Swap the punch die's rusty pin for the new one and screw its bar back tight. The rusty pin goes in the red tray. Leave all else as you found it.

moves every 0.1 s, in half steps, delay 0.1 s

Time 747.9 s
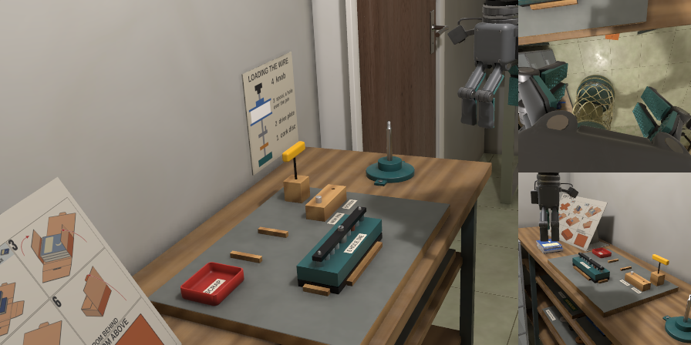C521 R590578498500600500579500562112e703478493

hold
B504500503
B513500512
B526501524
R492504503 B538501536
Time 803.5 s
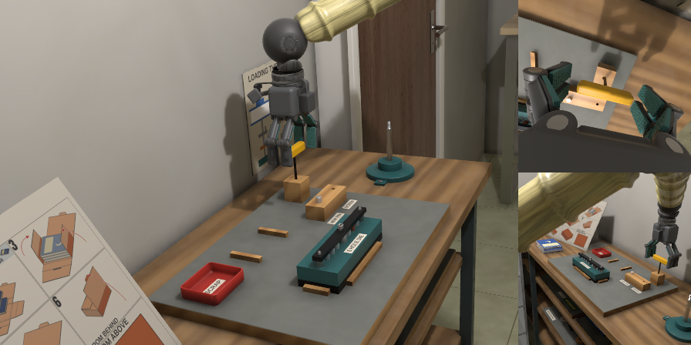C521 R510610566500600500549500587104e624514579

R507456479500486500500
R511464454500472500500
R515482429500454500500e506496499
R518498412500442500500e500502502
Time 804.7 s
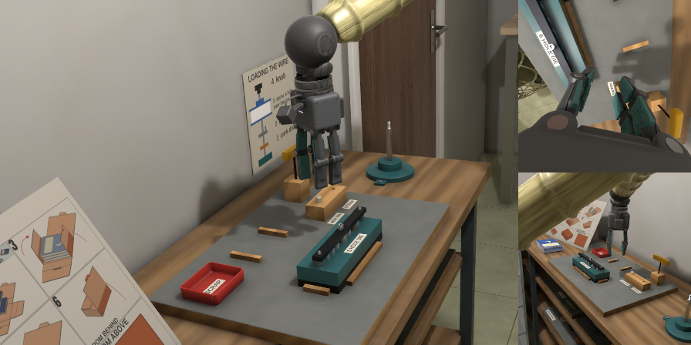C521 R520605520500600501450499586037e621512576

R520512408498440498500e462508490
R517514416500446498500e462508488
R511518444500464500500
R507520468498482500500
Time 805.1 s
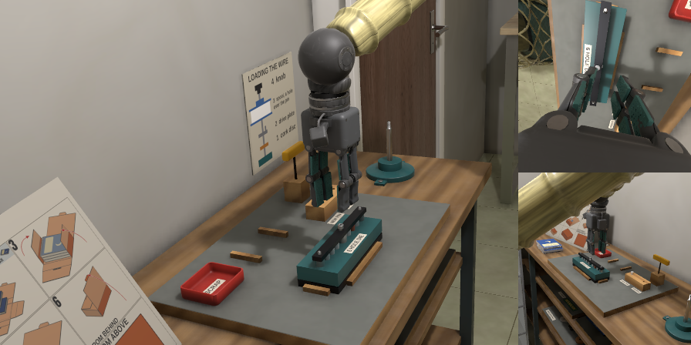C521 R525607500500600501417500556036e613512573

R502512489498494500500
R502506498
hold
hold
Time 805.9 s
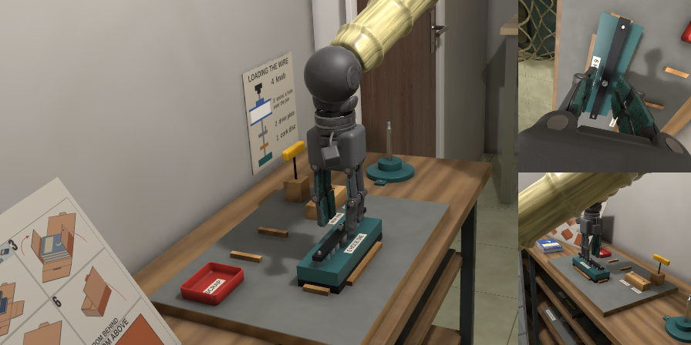C521 R525614496500600500413500549036e609514572

R500516500
R500504500
hold
R500498498500500500464
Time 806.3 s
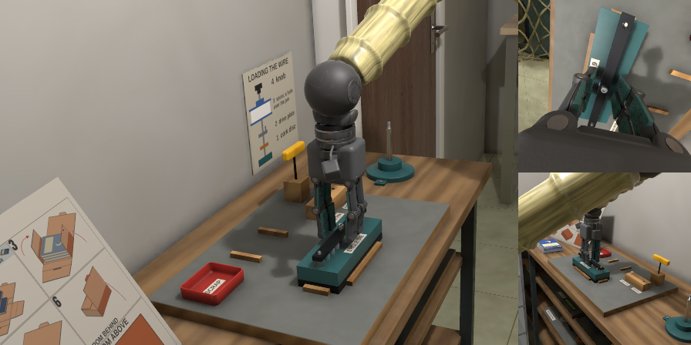C521 R525618496500600500413500549036e607516573

hold
R500500500
hold
hold
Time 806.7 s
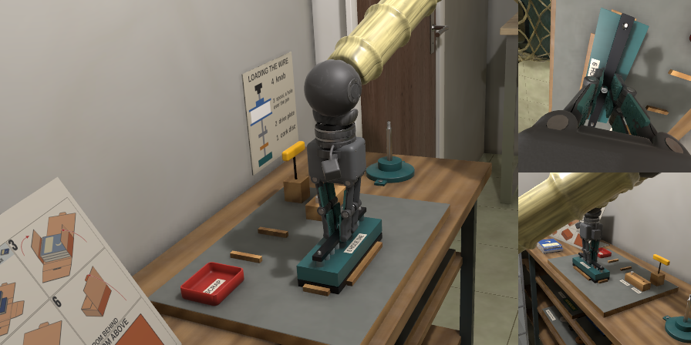C521 R525618496500600500413500549016e607516573

hold
R500490500
R498478500
R492466503
R480460511
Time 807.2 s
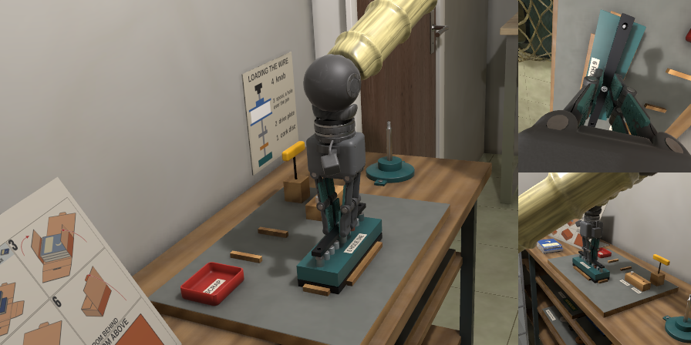C521 R525615496500600500413500549016e608515573

R450474528e490508500
R422494543e470524501
R409506551e461528498
R409506551e459526494
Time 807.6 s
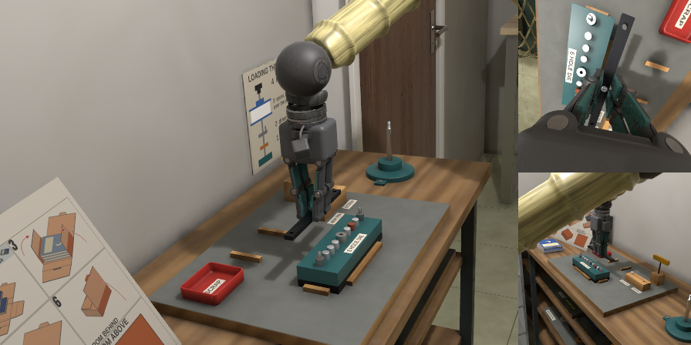C521 R512611503501600500413501549016e606517572

R415508548e458528493
R420516543e460528492
R439534534
R459548523
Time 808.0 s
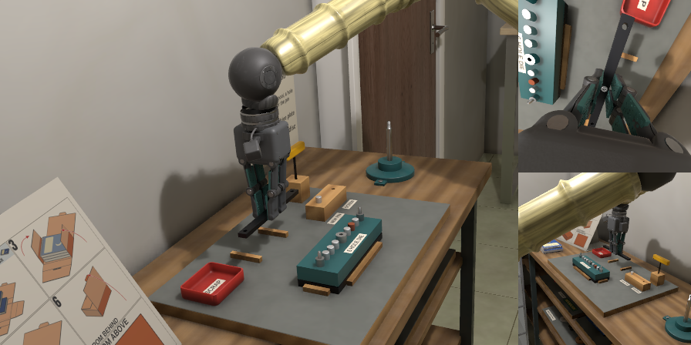C521 R495614513501600500413501549016e596523571

R480550511
R492542503
R498524500
Re499510504
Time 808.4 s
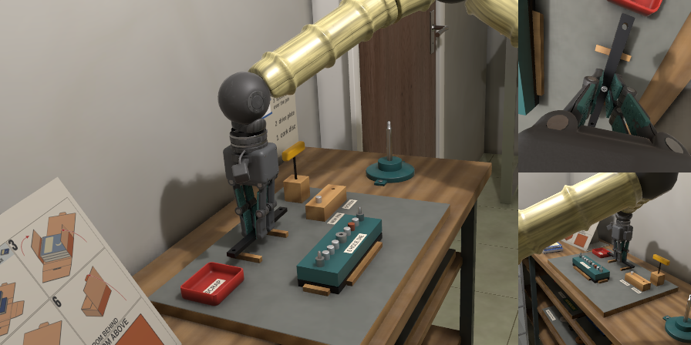C521 R490624516500600500413500549016e591528570

hold
hold
hold
R502508498
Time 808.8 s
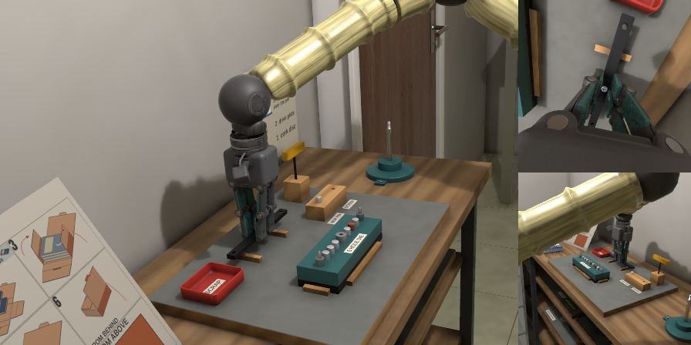C521 R490625516500600500413500549016e591529571

R502516498
R500516500
R500512500
hold
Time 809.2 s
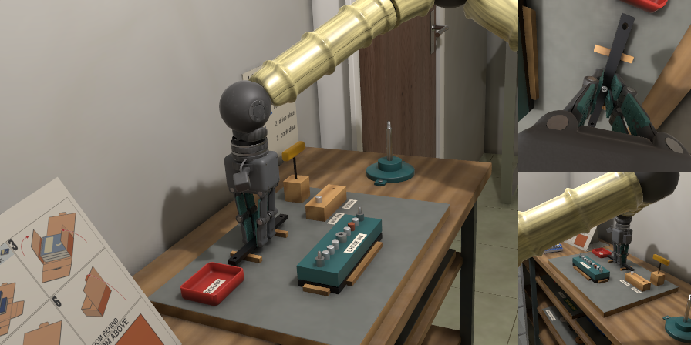C521 R490628516500600500413500549016e590530571

hold
hold
R500502500500500500512
hold
hold
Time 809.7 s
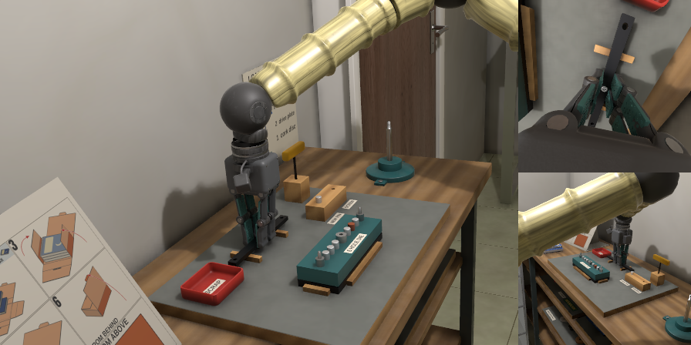C521 R491628516500600500413500549019e590530571

hold
R500488498
R500468498
R504448497e516480499
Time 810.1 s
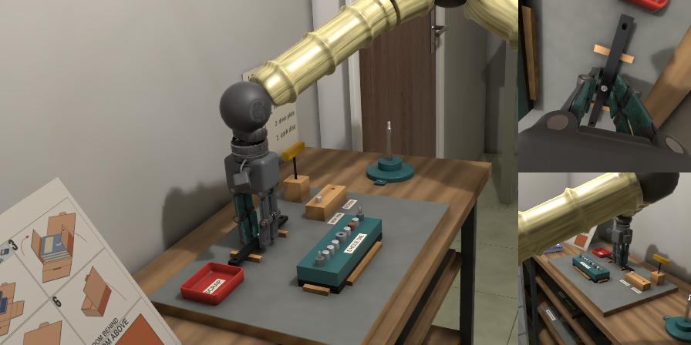C521 R490627516500600500413500549028e590530571

R512432496e523474502
R529436491494500503500e541478518
R550452484483500509500
R570470479474500514500
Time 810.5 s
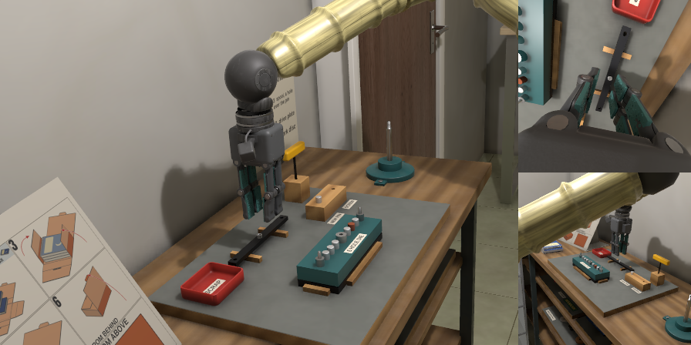C521 R495614514498600497413500549028e596525572

R581480475470500517500e598524569
R589486472470500515500e602534571
R589488472470500515500e604540566
R587488472470500515500e603542559
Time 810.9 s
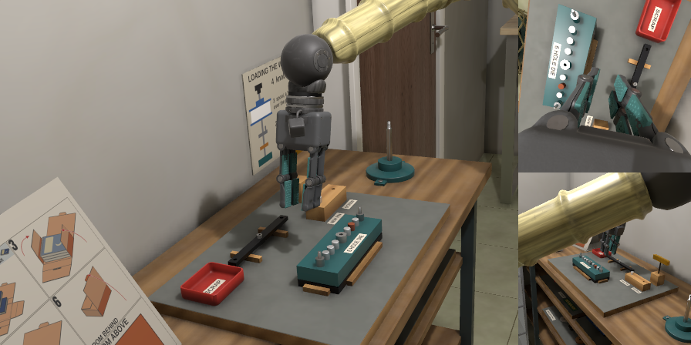C521 R512609508486596476413499549028e616529586

R583488473472498513500e597544551
R565496477477498510500e577542540
R538510486485500506500e545534525
R517514493
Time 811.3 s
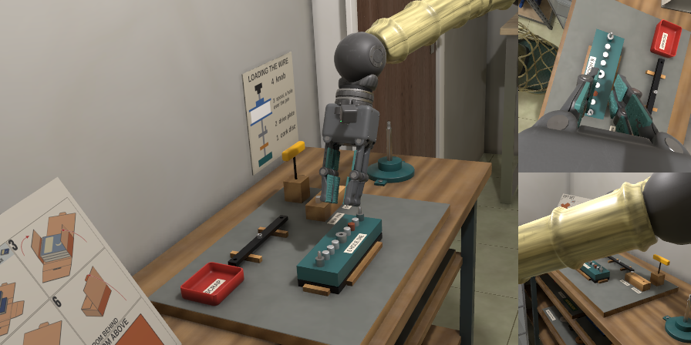C521 R528608504477589460413499549028e636537596

R506508497
hold
hold
hold
R500514500
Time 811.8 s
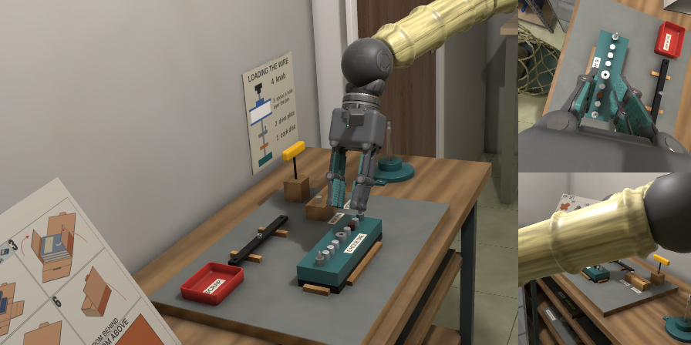C521 R530609503477588458413500549028e639539598

R500528500
R500532500
R500528500
R500524500
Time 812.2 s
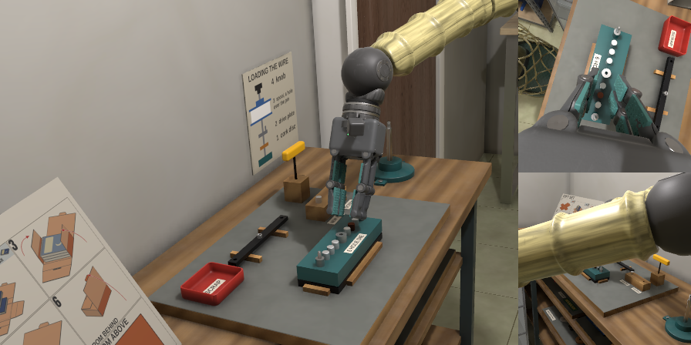C521 R530614503477588458413500549028e638540598

R500520500
R500512500
hold
hold
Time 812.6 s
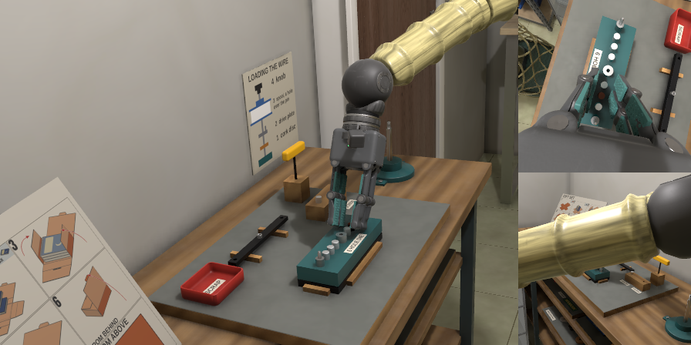C521 R530618503477588458413500549028e637542598

R500500498500500500472
hold
hold
hold
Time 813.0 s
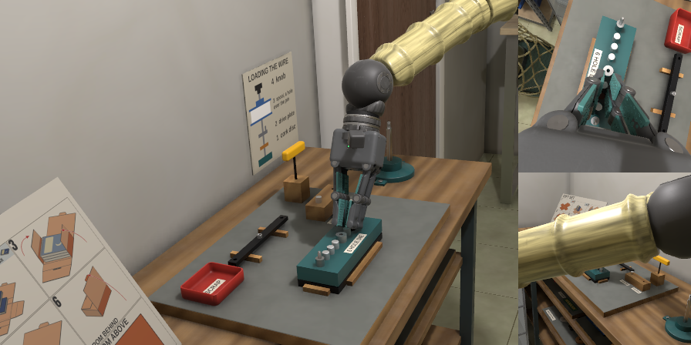C521 R530619503477588458413500549011e637542598

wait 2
R500480498e504500501
R500460498
R500446500
R493442497
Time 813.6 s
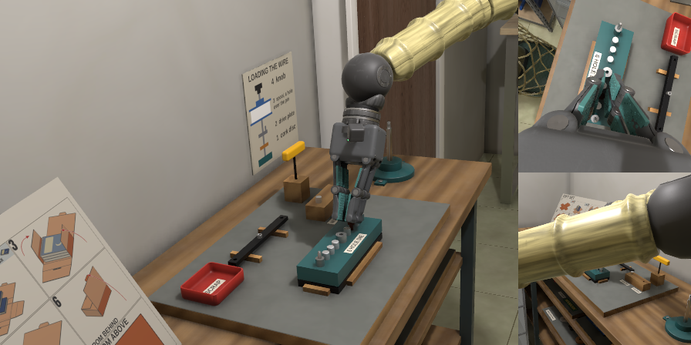C521 R530614503477588458413500549011e638541598

R467458485506500497500
R437480474513500492500e417458461
R413500465518500489500
R407508462519500491500
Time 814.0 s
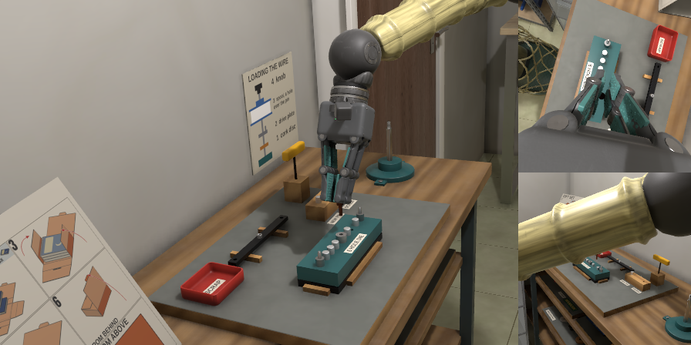C521 R523605501479590462413500549011e630534593

R405510461519500493500
R405510461521500491500e382470420
R403512461521500491500e385478415
R403512463521500491500e390482410
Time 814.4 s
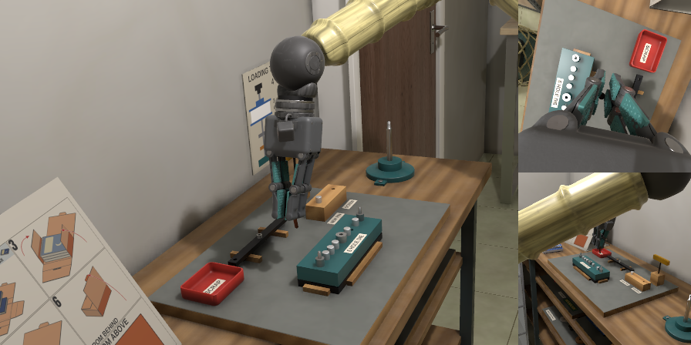C521 R502607493487596475413501549011e604525577

R405510463521500491500e396488405
R405512463519500493500e401496402
R414518467519502493500e412504409
R429524473517502493500
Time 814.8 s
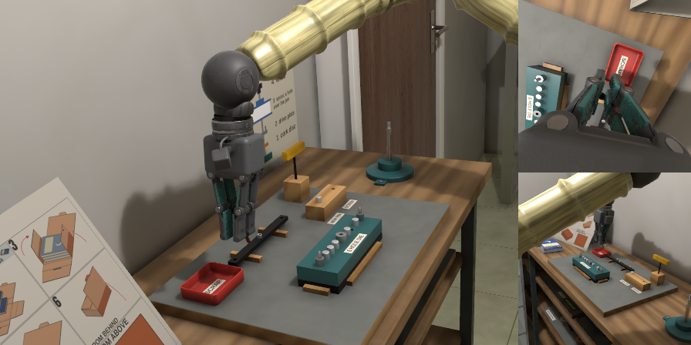C521 R481610484495599490412501548011e580523557

R457530483510500496500
R481532493
R496522503
hold
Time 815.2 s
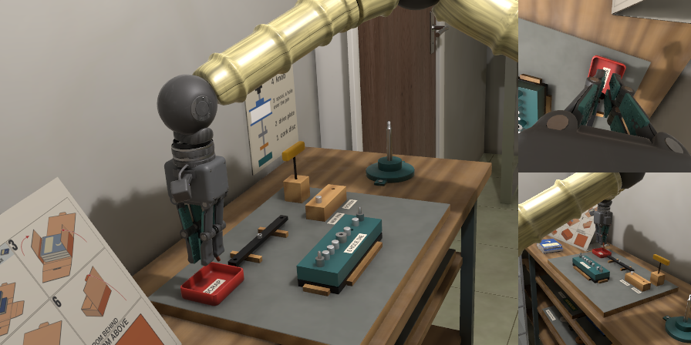C521 R471616480499600497413501549011e569526545

hold
hold
R500516498
R499532496
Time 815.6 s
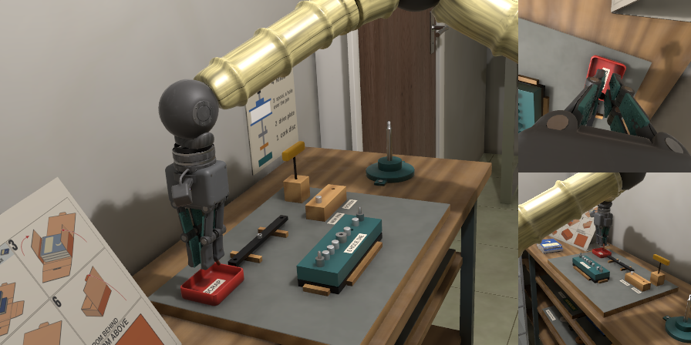C521 R471617480499600497413500549011e568527546

R499532494
R499520496e492512501
R500510498e496508503
R500504500e498504502
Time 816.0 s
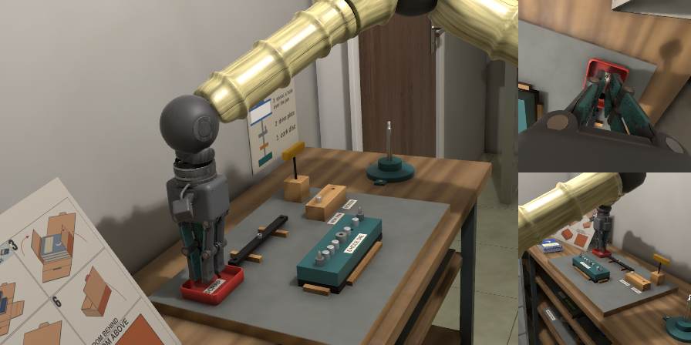C521 R470623479499600497413500549011e567529545

hold
hold
R502500500500500500515
hold
